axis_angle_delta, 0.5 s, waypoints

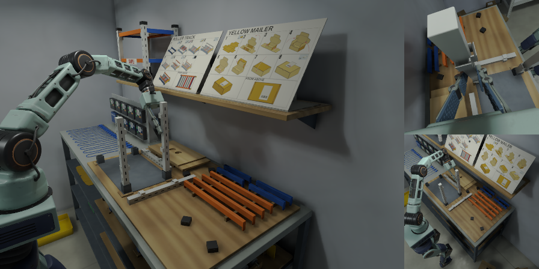R 574 154 261, 0 -63 -77, -100 0 0, 24. Base. Camera 70 -777 568, 59 75 -30, 79 -62 1

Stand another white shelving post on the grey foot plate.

position: -0.1 0.0 -1.3; rotation: -0.89 0.01 0.45 0.1; gripper: 1.3
